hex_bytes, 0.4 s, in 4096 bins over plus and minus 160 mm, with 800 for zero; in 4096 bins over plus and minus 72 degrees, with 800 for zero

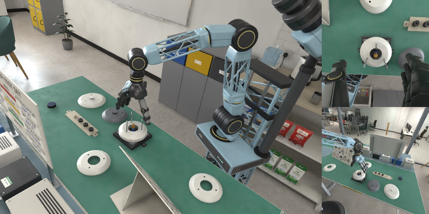R -55 659 880, 0 100 -1, -74 1 67, 152, tips 0 -93 176, 30 90 178, 0 91 178, -30 91 178. Base. Camera 826, 7 57 82, 99 -12 0

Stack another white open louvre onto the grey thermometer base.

7EF6D47757DB84180012B80088080380077F80380076780F800770803800800800
